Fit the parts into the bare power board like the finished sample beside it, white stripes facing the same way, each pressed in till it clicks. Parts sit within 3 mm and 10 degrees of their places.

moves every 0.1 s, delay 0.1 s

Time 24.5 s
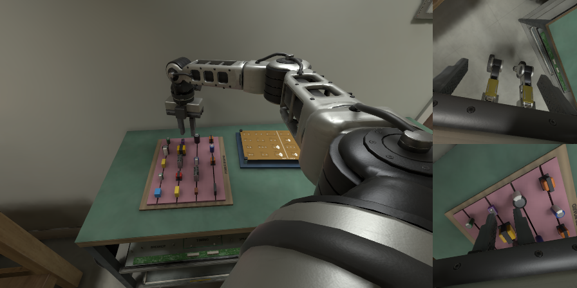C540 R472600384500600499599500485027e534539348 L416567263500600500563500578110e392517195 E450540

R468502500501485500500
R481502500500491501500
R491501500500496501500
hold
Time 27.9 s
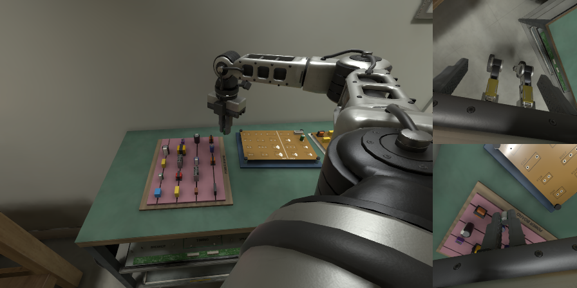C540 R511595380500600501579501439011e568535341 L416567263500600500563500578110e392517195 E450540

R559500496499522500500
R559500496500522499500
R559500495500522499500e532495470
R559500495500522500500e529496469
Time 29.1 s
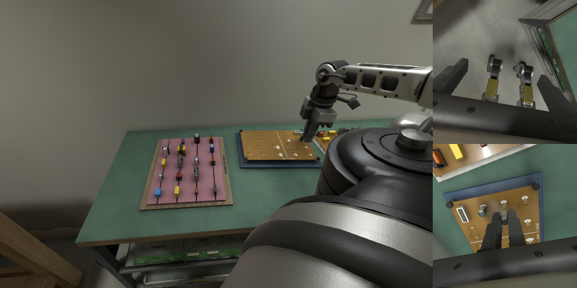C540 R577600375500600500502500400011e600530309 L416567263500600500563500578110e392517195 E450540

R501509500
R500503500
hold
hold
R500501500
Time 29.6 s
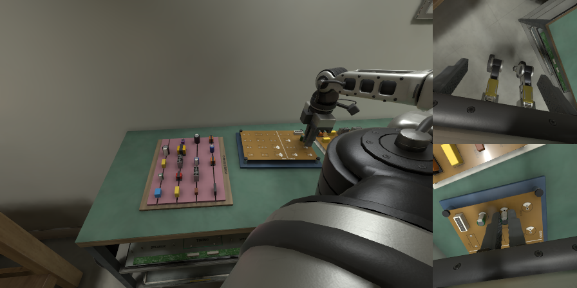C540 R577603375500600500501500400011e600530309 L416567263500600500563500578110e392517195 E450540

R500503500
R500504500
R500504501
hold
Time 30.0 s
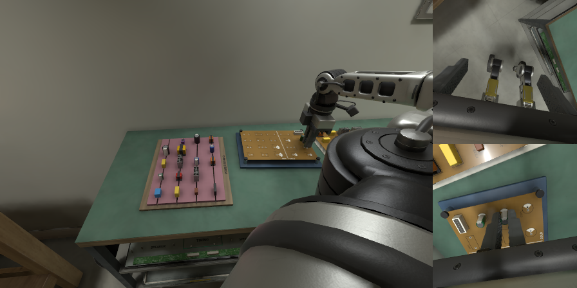C540 R577605375500600500501500400011e600530310 L416567263500600500563500578110e392517195 E450540

R500501500
hold
hold
R500509500e500506501
R500517500e498505504
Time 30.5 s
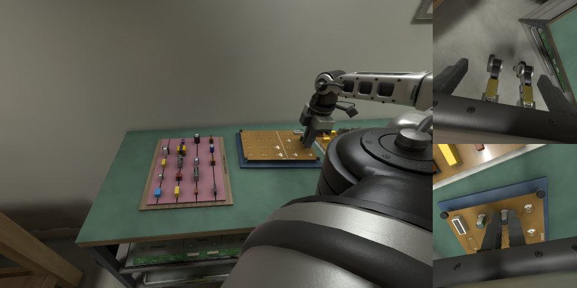C540 R577605376500600500501500400011e600530310 L416567263500600500563500578110e392517195 E450540

R500518500e498503504
R500517500
R500508500
R500498500
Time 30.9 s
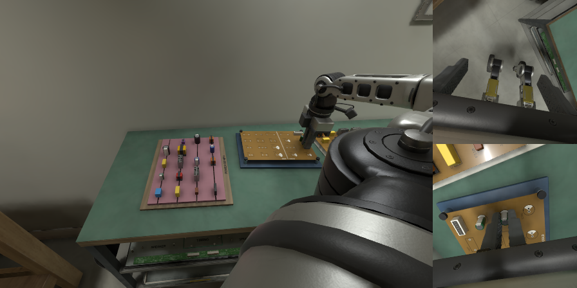C540 R577606376500600501501501400011e600531311 L416568263500600500563500578110e392517196 E450540

R500496500
R500495500
hold
hold
R500495500500500500510
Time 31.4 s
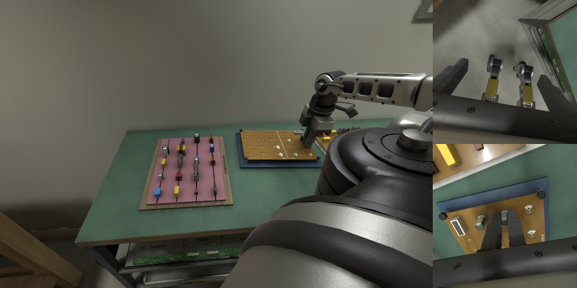C540 R577606375500600500501500400011e600531309 L416567263500600500563500578110e392517195 E450540

R500495500500500500507
R500497499
R500490500
R499481499500500500509
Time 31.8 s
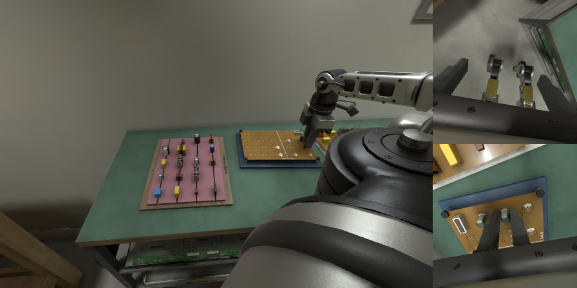C540 R577604376500600500501500400018e600530310 L416567263500600500563500578110e392517195 E450540

R493483497500503500500
R484490496500506500500
R470496493500511500500
R458499488499517500500e496503508
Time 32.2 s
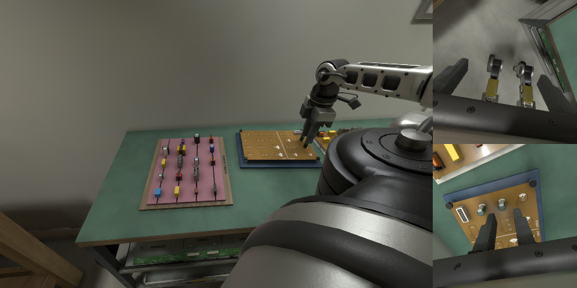C540 R574598375500600500497500400027e601529309 L416567263500600500563500578110e392517195 E450540

R449501485499520500500e493504513
R443501485500521500500e490503517
R441501484500521500500
R441502483500522500500
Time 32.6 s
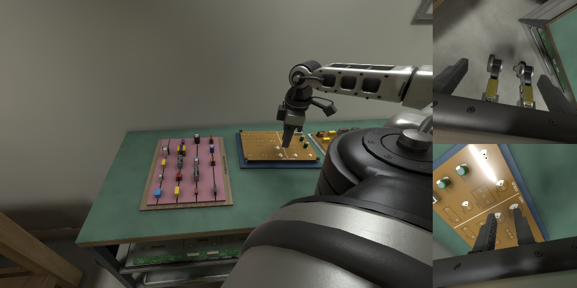C540 R552598369500600500469500405027e598530314 L416567263500600500563500578110e392517195 E450540

R441502484500522500500
R441503484500521500500
R441503484500521501500
R441502483500522501500
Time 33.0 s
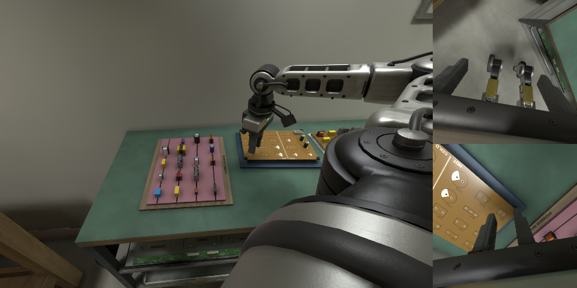C540 R527598361501600500441501419027e588532326 L416567263500600500563500578110e392517195 E450540

R441502484500522500500
R441502484500522500500
R441503484500522501500e451505527
R441503484500521501500e447503523
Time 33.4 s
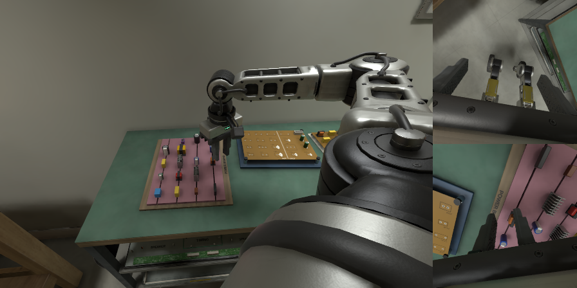C540 R501599354501600500418501442027e571536339 L416567263500600500563500578110e392517195 E450540

R441501484500521500500e444505519
R442502484500521500500e444509513
R448502486500520501500e450506508
R456503487500518501500e457503504
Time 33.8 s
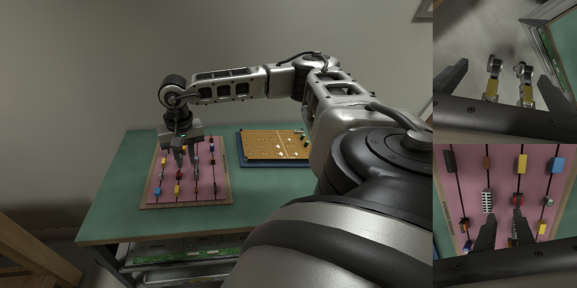C540 R475600346501600500404501471027e546538347 L416567263500600500563500578110e392517195 E450540

R469502491500513500500e469504501
R481501495500508500500
R492502498500504501500
hold
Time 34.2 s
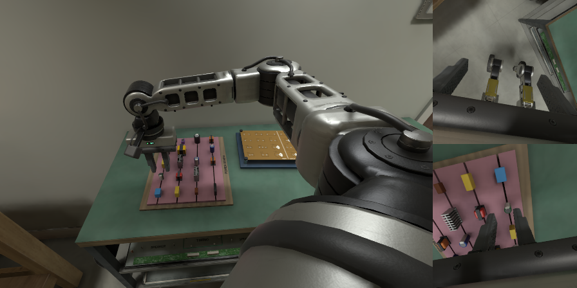C540 R460601342501600500400501491027e532540348 L416567263500600500563500578110e392517195 E450540

R500500500
R500500500500500500500
R500502500
R500510500
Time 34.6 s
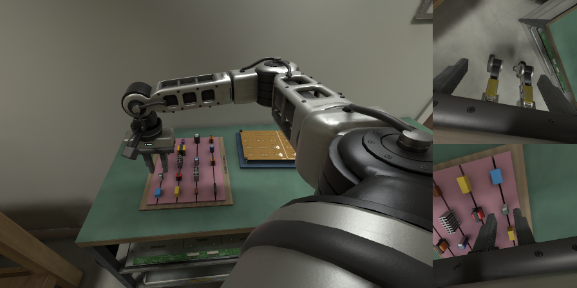C540 R460602342500600500400500492027e531540348 L416567263500600500563500578110e392517195 E450540

R500518500
R500518500
R500512500
R500505500
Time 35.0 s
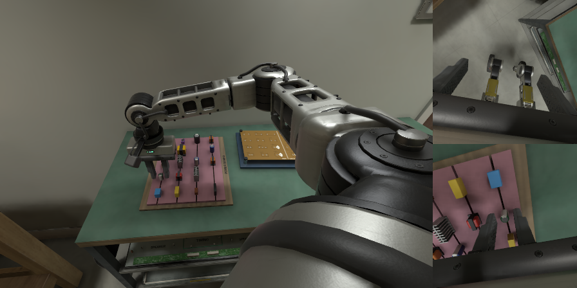C540 R460608342500600500400500492027e531542348 L416567263500600500563500578110e392517195 E450540

hold
hold
R500500500500500500473
hold
hold
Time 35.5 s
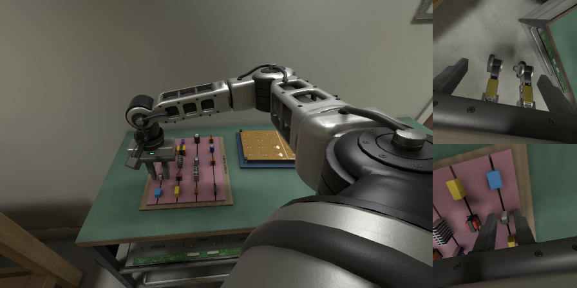C540 R460609342500600500400500492018e531543348 L416567263500600500563500578110e392517195 E450540

hold
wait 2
R500489500
R501478500
R507474502500497500500
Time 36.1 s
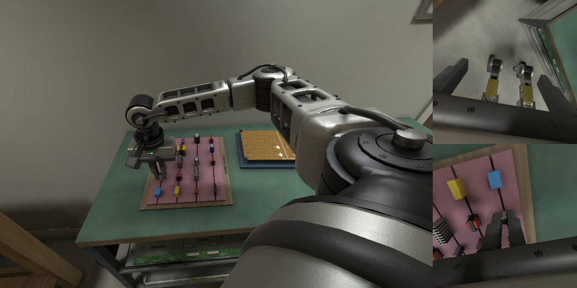C540 R460607342500600500400500492011e531542348 L416567263500600500563500578110e392517195 E450540

R515475503500494500500
R528481506500489500500
R541487508500483500500
R551494510500480500500
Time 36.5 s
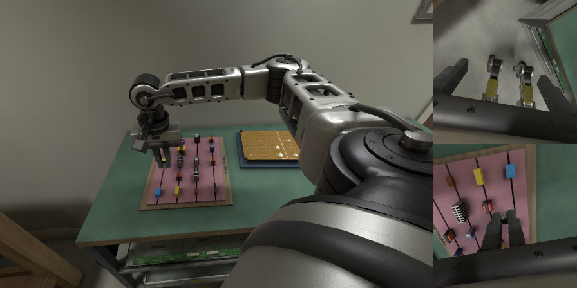C540 R467597343500600500402500483011e539538348 L416567263500600500563500578110e392517195 E450540

R556498510500480499500
R558500511500480499500
R558500511499480500500
R558500511499479500500
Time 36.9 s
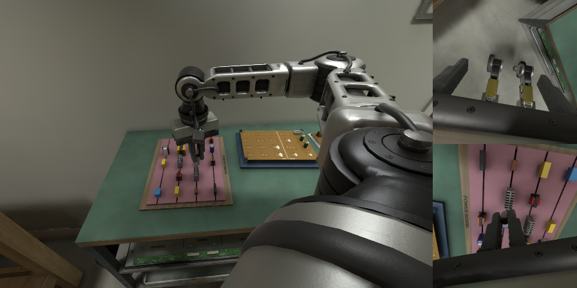C540 R490595348500600501411500454011e562536343 L416567263500600500563500578110e392517195 E450540

R558500511500479499500
R558501512500479499500
R557501512500479500500e539494466
R558500511500480500500e536497463
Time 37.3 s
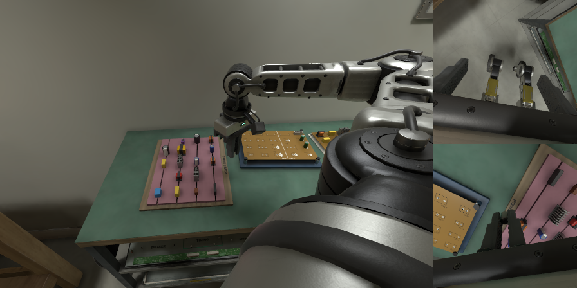C540 R516595353500600500430500429011e584533330 L416567263500600500563500578110e392517195 E450540

R558499511500480500500
R558500511500479499500
R558500512501479499500
R558500512500479500500
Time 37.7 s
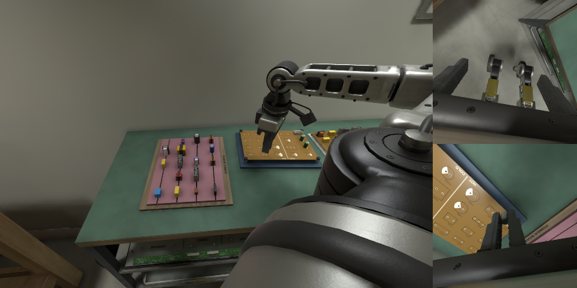C540 R541595359500600500454500411011e597531314 L416567263500600500563500578110e392517195 E450540

R557500511500479500500e513499474
R552500510500479499500
R545501509500480499500
R534509507500484500500
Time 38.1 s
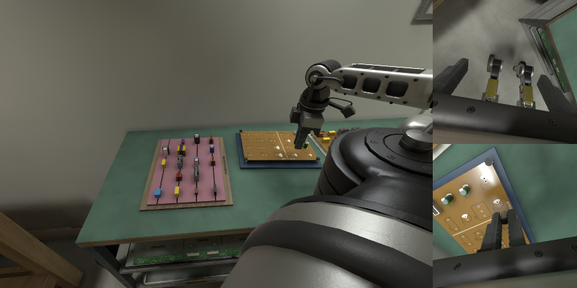C540 R566596364500600500484500401011e603530303 L416568263500600500563500578110e392517195 E450540

R523516505500489500500
R513518503
R505516501501498499500
R501509500e500503500
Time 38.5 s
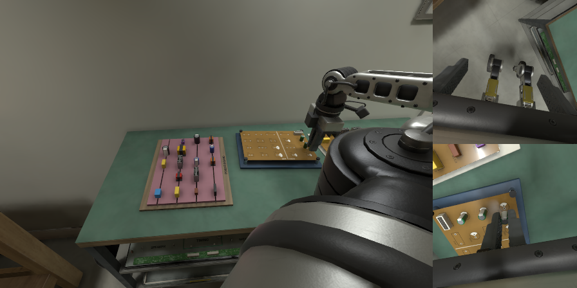C540 R577601366500600499501499400011e604530301 L416568263500600500563500578110e392517195 E450540

R500503500500500500500e501504498
hold
hold
R499501500
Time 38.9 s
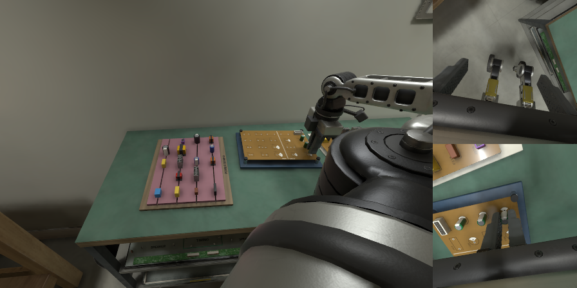C540 R577603366500600500501500400011e604531301 L416567263500600500563500578110e392517195 E450540

R499503500
R500504500
R500504500
R500503500
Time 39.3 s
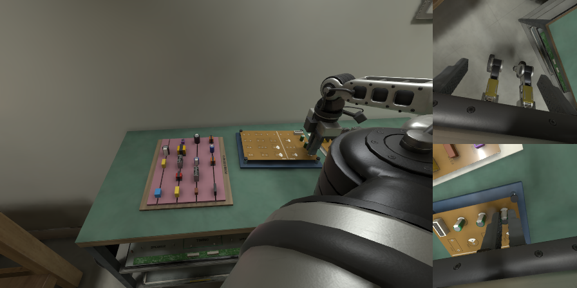C540 R577604366500600500501500400011e604531302 L416567263500600500563500578110e392517195 E450540

hold
hold
hold
R500509500
R500516500
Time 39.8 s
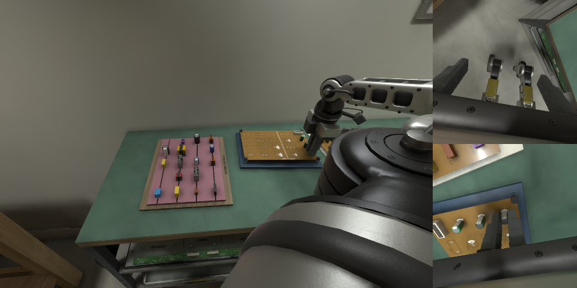C540 R577605366500600500501500400011e604531302 L416567263500600500563500578110e392517195 E450540

R500518500
R500517500
R500508500
R500497500
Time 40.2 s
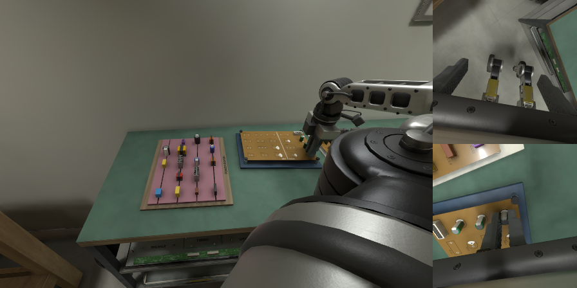C540 R578606367500600501501501400011e604531303 L416568263500600500563499578110e392517196 E450540

R500495500
hold
hold
hold
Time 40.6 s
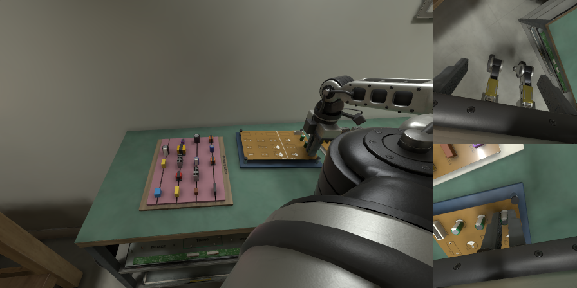C540 R577606366500600500501500400011e604530302 L416567263500600500563500578110e392517195 E450540

R500495500500500500510
R500495500500500500507
hold
hold
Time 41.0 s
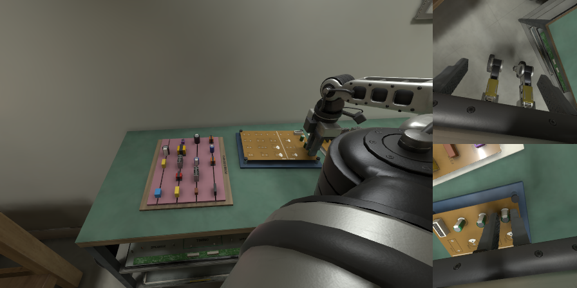C540 R577605366500600500501500400018e604530302 L416567263500600500563500578110e392517195 E450540

R500499499
R500489499e502502495
R499481499500499500510
R493483498500496500500
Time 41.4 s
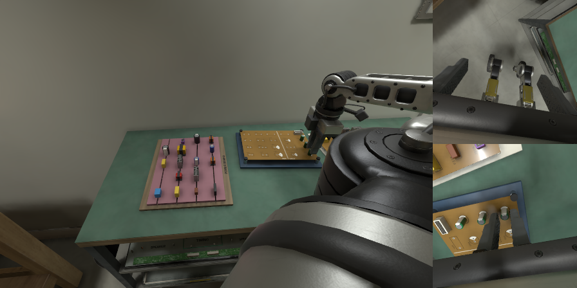C540 R577601366500600500501500400018e604530301 L416567263500600500563500578110e392517195 E450540

R484490497500492500500
R471496494500484500500
R459499490500476500500
R449501488500472500500e492503518
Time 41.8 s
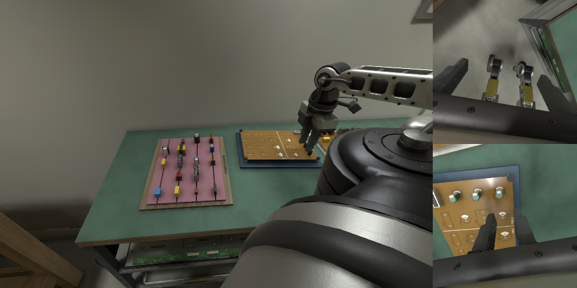C540 R568597364500600500520500402028e604529302 L416567263500600500563500578110e392517195 E450540

R442501487500471500500e489506524
R440501487500471500500
R441502486500471500500
R441504486499472500500
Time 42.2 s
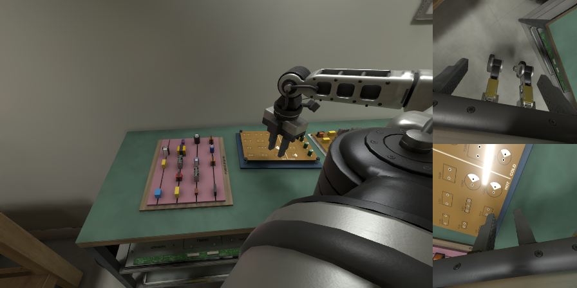C540 R543598358501600501560500420028e599531311 L416568263500600500563500578110e392517195 E450540

R441504487499472501500
R441503487500471501500
R441503486500471500500
R441503486500471500500
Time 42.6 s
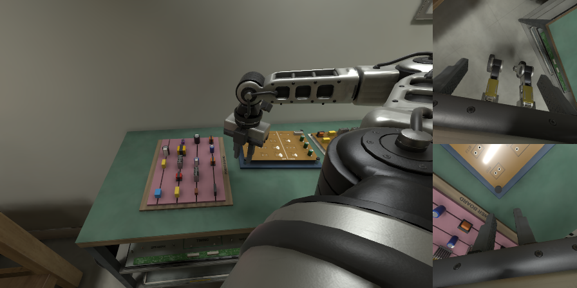C540 R517600352500600500588500453028e587533327 L416568263500600500563500578110e392517195 E450540

R442503487500472501500
R448503488500474501500
R456503490500476500500
R469503493500482500500
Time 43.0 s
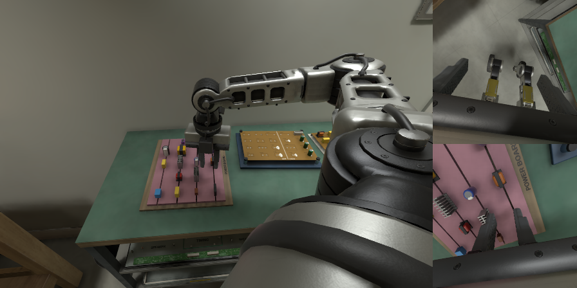C540 R493601346500600500600500493028e567536341 L416568263500600500563500578110e392517195 E450540

R481503496500489501500
R491501498500495501500
hold
R500500500
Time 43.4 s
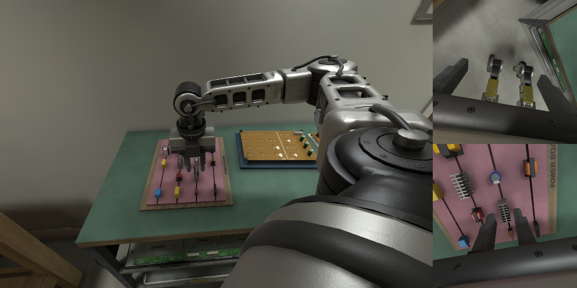C540 R485602344500600500600500508028e557538345 L416568263500600500563500578110e392517195 E450540

hold
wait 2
R500508500
R500515500
R500515500
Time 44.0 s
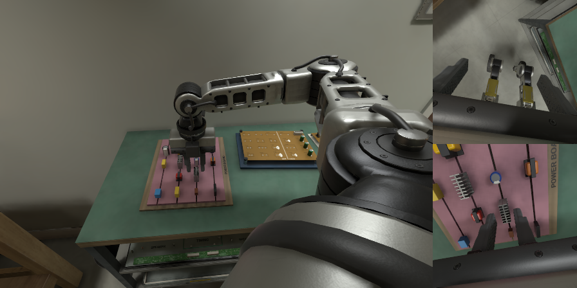C540 R486603344500600500600500508028e557539345 L416568263500600500563500578110e392517195 E450540

R500510500
R501505500e498497501
Re499498500
hold
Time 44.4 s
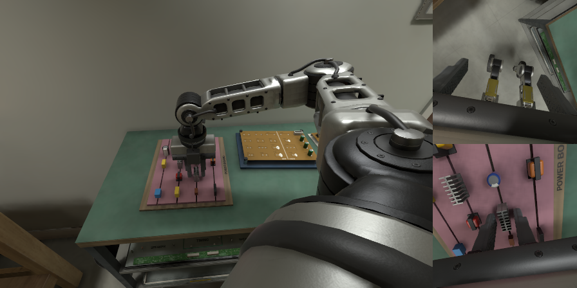C540 R486608344500600500600500508028e556538345 L416567263500600500563500578110e392517195 E450540

R500501500500500500472
hold
R500500500
hold
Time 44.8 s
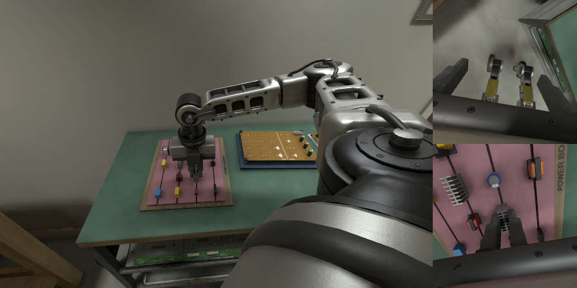C540 R485608344500600500600500508013e556540345 L416568263500600500563500578110e392518195 E450540

hold
hold
R500489500
R501478500
R506473504500503500500
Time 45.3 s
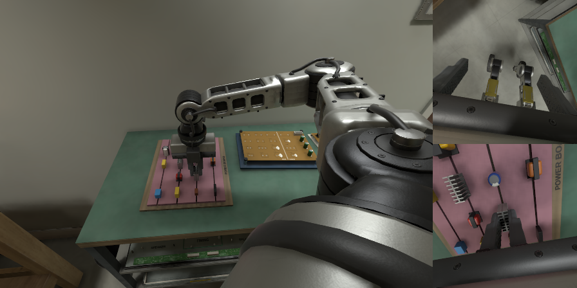C540 R486605344500600500600500508013e557539345 L416568263500600500563500578110e392518195 E450540

R513475508500508500500
R524481515500516500500
R535488522499523499500
R543494528500527500500
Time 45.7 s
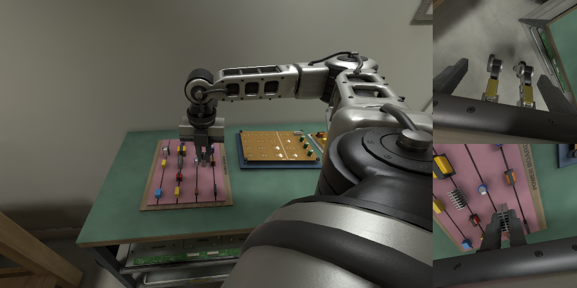C540 R494596349500600500600500490013e564536343 L416568263500600500563500578110e392518195 E450540

R548498530500528500500
R550500531500528500500
R550501531500528500500e527498480
R549500531500528499500e522500482
